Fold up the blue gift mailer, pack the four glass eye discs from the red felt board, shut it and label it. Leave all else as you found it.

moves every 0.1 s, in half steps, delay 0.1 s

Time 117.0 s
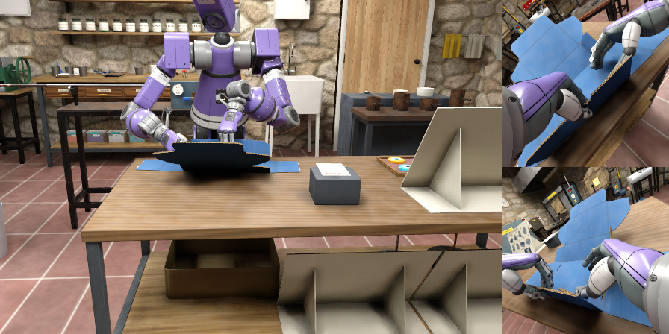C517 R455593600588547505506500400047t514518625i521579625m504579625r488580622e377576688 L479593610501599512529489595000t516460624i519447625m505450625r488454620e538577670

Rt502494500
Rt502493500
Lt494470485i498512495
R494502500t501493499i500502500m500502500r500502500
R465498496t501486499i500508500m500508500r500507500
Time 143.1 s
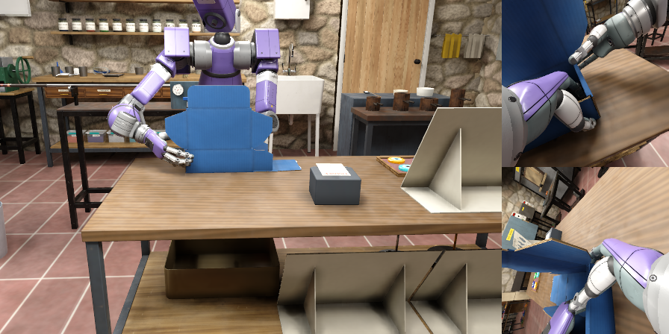C517 R449582578593515534523548415094t515492624i521601625m504601625r487601622e381564656 L451598601473596498495501600035t516480624i520432625m504429625r488435621e516581673

R501504504484500501500r500499500
R501508510472498503500
R499512513465496504500r501501499 Lt499494500
R499512513465496504500e491512525 Lt499495500i501500500m500499500
R499514510472498503500r500501500 Lt499496500
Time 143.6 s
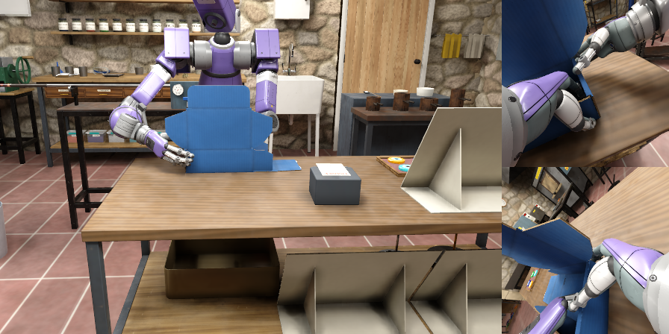C517 R449585580592526531524527407094t515492624i521601625m504601625r488601621e380567661 L451598601473596498495501600034t516480625i520432625m504430625r488435621e516581673

R500516506480500500500
R501524504489500500500t497500500 L499508499503500497500t499497499i501499500
R503528503t493501500 L497508500503500494500
R503534503t488501500 L497508500501500493500t499497499e501492487
R504538504t487502500 L496508499501500493500t500496499i501500500e507490484
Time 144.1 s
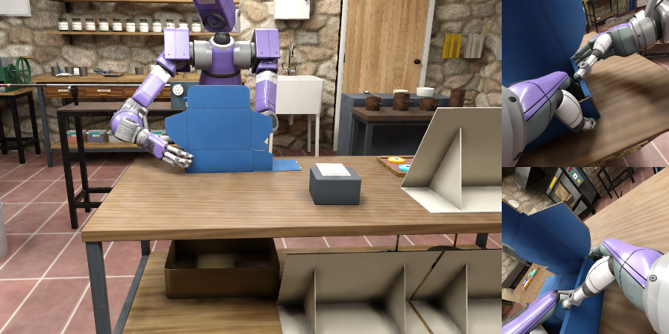C517 R449588581592528528524519405096t531490623i521601625m504601625r487601622e381569663 L451599601476597498495501600035t516480624i520432625m504429625r488435621e516580671

R504532504t482503501 L496508499t500493499i501502500m500501500e510490485
Lt500491499i500503500e511492489
R504520504t470506501 L497508500t500489499i500503500m500502500
Rt468507501
Rt465508501 Lt500492499i501502500m500501500
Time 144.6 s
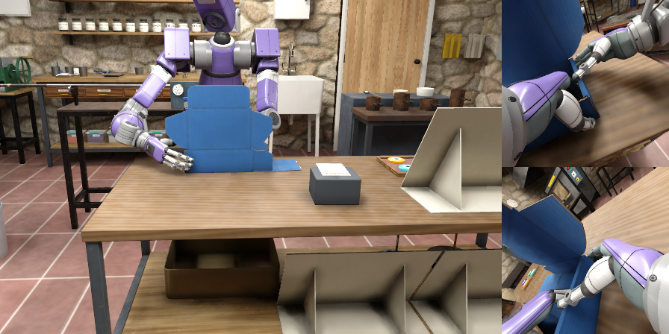C517 R449589581592527529524520405096t534488622i521601625m504601625r487601622e382570662 L450599601478597498494501600032t515479624i520432625m504431625r488434621e518578669

Rt464509500 Lt500494499i501501500m500499500
R504518501497500503500t471511501i500497500m500497500r500498500 L501506499t500495499i501500500
R506496492511502500500t479514502i500492500m500491500r500492500 L511492506t500498499i501498500m500497500r500497501
R509474480524504496500t483517502i500489500m500488500r500489500 L525472511501502501500t500503500i501493501m500493501r500492501
R503464475530504493500t488518501i500490499m500488500r500494500 L542448517500500508500t499508501i500490501m500491501r500488500
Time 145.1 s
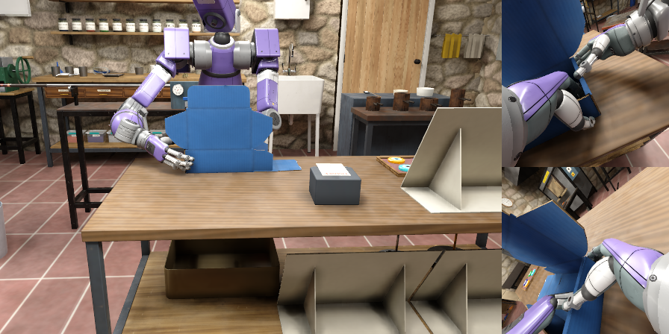C517 R449587579592523530523530407084t520494624i521593626m504594625r487597622e382568660 L453596603477597499495500600034t516477624i521430625m504428625r488431622e520579669

R496466476534506495500t495515500i500489499m500502500r500502500 L555436524498498516500i500491500r500489500e559498503
R479480479528514500500t500512500i500488500 L559428526498498518500t500505500e584480488
R463494483520522506500t500514500i500487500 L559428520500498517500e585472484
R449500488513524510500t500513500i500488500 L566436513500498520500e575480502
R443504502510522513500t500510500i500488500 L575452510500498523500e571494526
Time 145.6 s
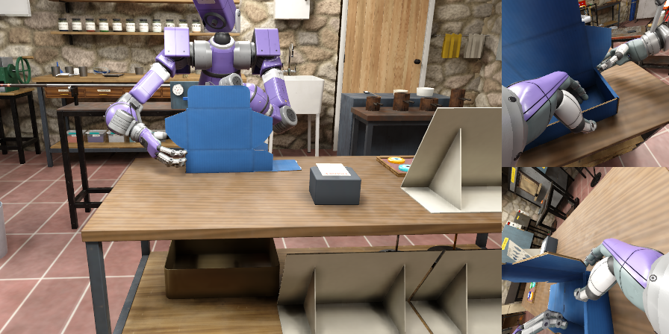C517 R443582573596518522510551414052t515518624i521574625m504596625r487599622e377562658 L468578608462592497493501600050t515485624i521421625m504421626r488420622e538575669

R452504531507518513500t500509500i500496500 L585470506500498523500
R466502556504512516500i500496500 L592482499498498521500
R484496575498506521500t500502499i500497499m500496500r500499500 L598490494498498521500
R501486578491500525500t501512496i500489498m500491500r500497500 L599494492498498521500
R519474568484486532500t500501500i500499500m500495500r500495500 L596496489497498520500
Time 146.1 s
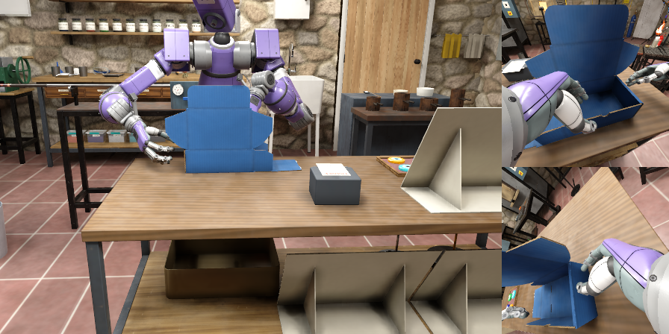C517 R435582587593535512492551414035t515528623i521564624m504592625r487597622e361554672 L491573608444583495491500600050t515486624i521421625m504421626r488420622e558575683

R529464555479474541500t500498501i500502501m500493500r500491500 L595498485497496520500
R537454545476470547500t499495502m500490500r500488500 L595500479498496521500
R542454543476470547500m500488500r500488500 L592504477498498521500
R548460537477470545500m500488500r500488500 L589516474497498520500
R555470533477470548500m500488500r500488500 L588530469497498520500
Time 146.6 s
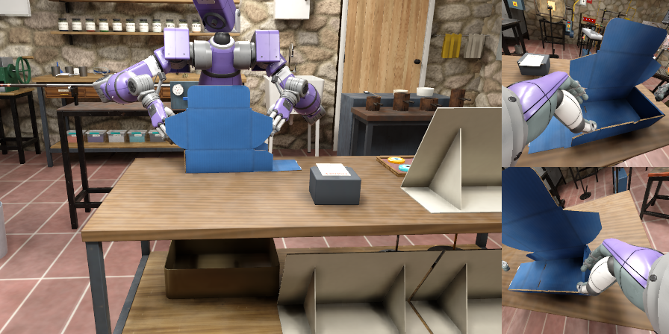C517 R444572600566572520498529404030t515527624i521566625m504577625r487581622e359546666 L516573602430571492489501599050t515486624i521421625m504421626r488420622e569570696

R562486526477470548500t501501500i500498500m500498500r500487500 L578544468498498521500
R571498523474468548500t502514496i500492498m500499499r500490500 L570554459498496521500
R579508520476470547500t501500500i500501500m500498500r500499500 L547554445498496521500
R581512519476470547500t500497501m500496501r500497500 L523552432497496523500
R568518515476470547500i500505501m500496501 L498548424497496523500
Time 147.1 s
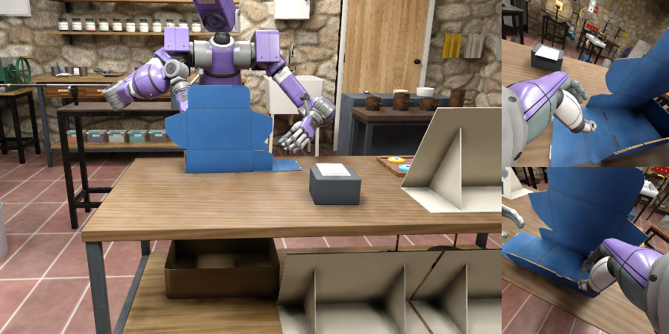C517 R462573606524596514517510402022t516530624i521565625m504570625r487570622e378551646 L530585589417555489487500599050t515486624i521421625m504421626r488420622e566573692

R554526512477472545500t499500500i500499500m500499500 L479542425498498518500
R530540507484482530500t499499500i500500501m500497499e543504475 L480524452499498510500
R511552503493490513500i500501500 L489508483
R501570501i500501500m500498500
R499580501t500499500
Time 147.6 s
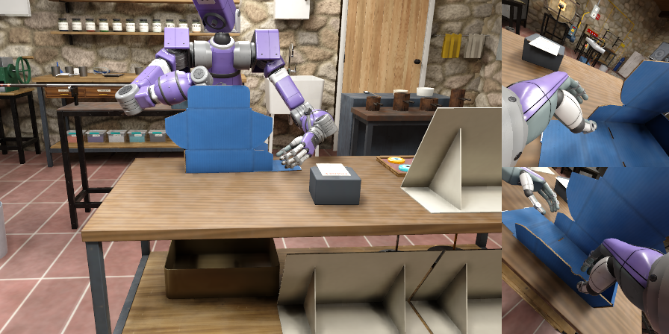C517 R468585607500600503530503405024t515528624i521566625m504567625r487567622e388554641 L527590579413547487486500599050t515486624i521421625m504421626r488420622e558574683

R500556500500500500500
R500518500
R500502500
hold
Rt500502500i500497500m500497500r500497500
Rt500504500i500495500m500495500r500495500 L494502500
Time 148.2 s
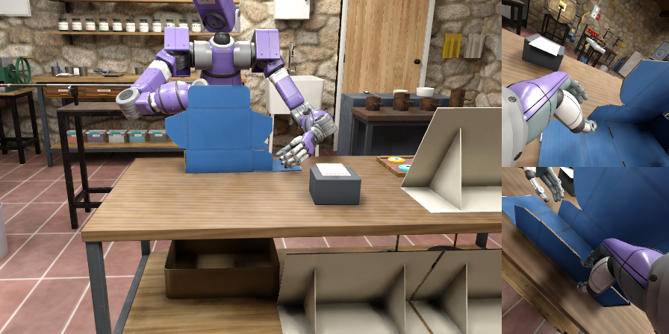C517 R468592607500600503530503405024t515527624i521566625m504566625r487566622e387557644 L527590579413547487485500599050t515486624i521421625m504421626r488420622e558574683

Rt500504500i500495500m500495500r500495500 L490502501
Rt500504500i500495500m500495500r500495500 L487502501
Rt500504500i500495500m500495500r500495500 L486502500
R501500499t500504500i500495500m500495500r500495500 L486504500
Rt500504500i500494500m500495500r500494500 L486504500
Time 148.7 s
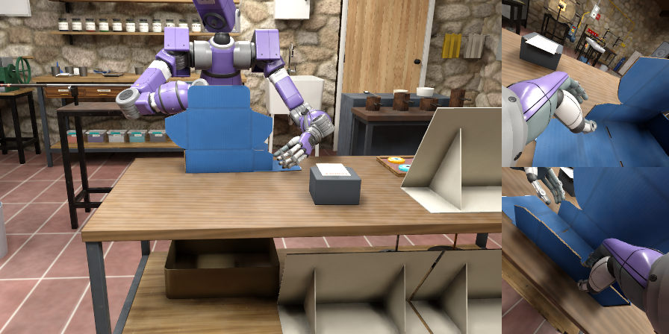C517 R468592607500600503530503405010t515533624i521558626m504558625r487558622e387557644 L524591579413547487485500599050t515486624i521421625m504421626r488420622e557575683

Rt500504500i500494500m500495500r500494500 L489502500
Rt500504500i500499500m500495500r500495500 L489502500
Rt500504500m500496499 L486502500
R500500500503500500500t500505498i500494498m500499499r500495500 L486502500
R500502500510500501500t502516493i499487495m500497497 L486502500
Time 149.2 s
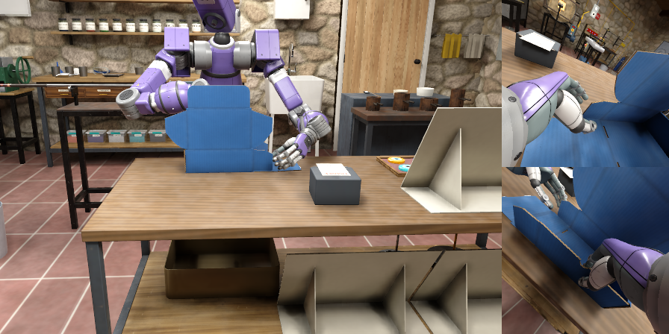C517 R468592607500600503530503405002t515537625i521555626m504552625r487551622e388557644 L521592579413547487485500599050t515486624i521421625m504421626r488420622e556576684

R500506500516500502500t503525488i498481492m501493496 L489504500
R500510500513500501500t503528486i498480491 L489504500
R499512501t502527487 L487504504
Rm500496498 L486502525
Rr501496498 L486502548
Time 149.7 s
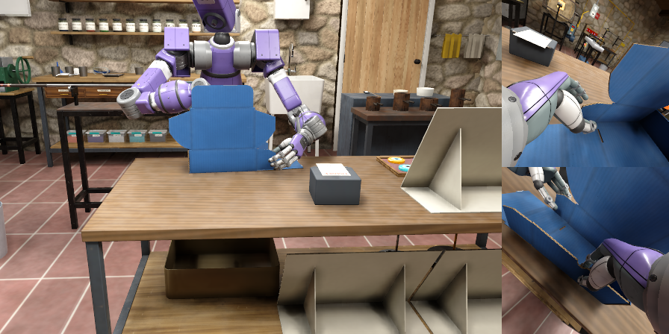C517 R468592608499599511530511405000t517539624i524552625m505550623r487548622e389557643 L518592579413547487485500599050t515486624i521421625m504421626r488420622e555577684

L480502556
L469502551
L453502535500496500500
L438502519501490501500
L428500504501484501500i500503500
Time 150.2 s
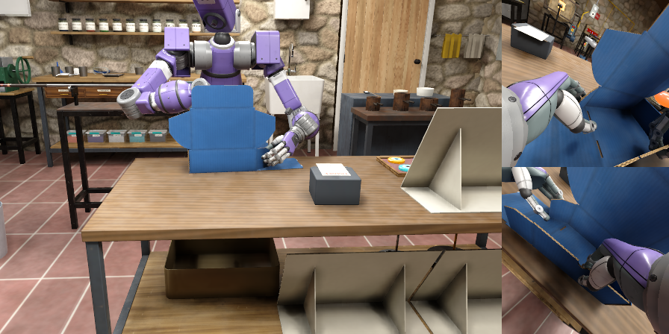C517 R468592608499599511530511405000t517539624i522552625m504550623r487547622e389557643 L510593592413547484482500598052t515486624i521418625m504420626r488420622e554582698

L427500488500480500500
L434500470500474500500i501504500
L445500459500474500500
L468500467500482500500
L482502482i501498501
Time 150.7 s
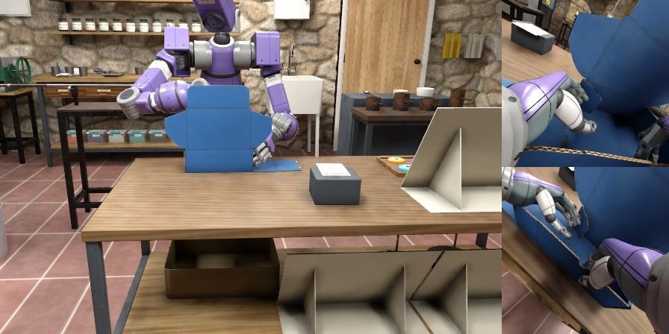C517 R467592607499599511529511405000t516539623i522553626m504549623r488545621e388557643 L495592586418548468463500593048t515486624i521424625m504422625r488420622e538588696

L487506490i500497501m500498500
L494504494497500503500i500496501m500497500
R504512504 L525498509497506503500
L564492522497512503500i500497500
L589490530499516501500e588470523
